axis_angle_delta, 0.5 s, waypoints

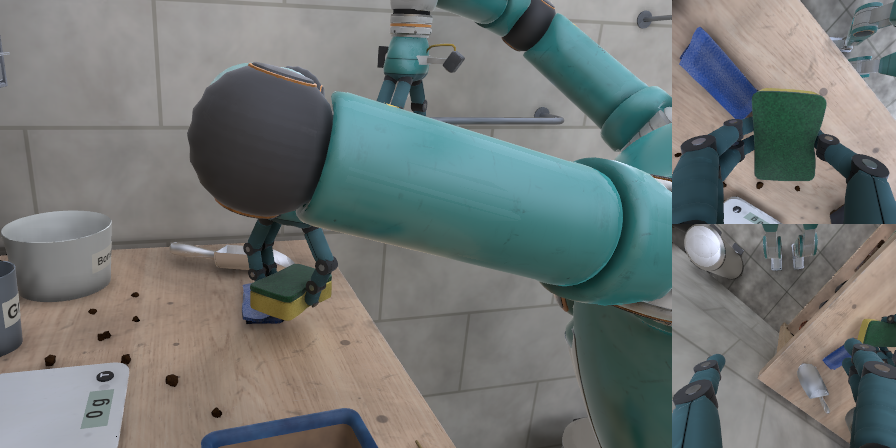R 436 -52 238, 0 0 -100, 0 100 0, 126, tips 0 -75 146, 12 74 147, -12 74 147. L 469 192 78, 0 0 -100, -100 8 0, 50, tips 0 34 146, 12 -33 147, -12 -33 147. Camera 99 727 380, 47 -82 -32, -86 -51 4

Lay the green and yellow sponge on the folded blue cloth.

right position: 0.0 0.0 0.0
left position: 4.2 -2.5 0.3; rotation: 0.00 -0.01 1.00 21.3; gripper: 3.7; thumb: 0.0 -0.2 0.0; index: 0.0 0.3 0.0; middle: 0.0 0.2 -0.1
